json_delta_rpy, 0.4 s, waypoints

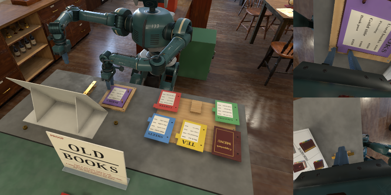R 467 -370 173, -1 0 -100, -99 -14 1, 0. L 399 -120 22, 0 1 -100, 99 15 0, 39. Base. Camera 1203 509 820, -67 -31 -67, -42 91 1

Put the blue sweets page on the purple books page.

{"right": {"position": {"x": 0.0, "y": -0.1, "z": 0.0}, "rotation": {"roll": 0.1, "pitch": 0.0, "yaw": 0.0}}, "left": {"position": {"x": 0.1, "y": 0.6, "z": 15.5}, "rotation": {"roll": 0.0, "pitch": -0.6, "yaw": -0.5}}, "base": {"forward": 0.1, "left": 0.0, "turn_left": 0.0}}
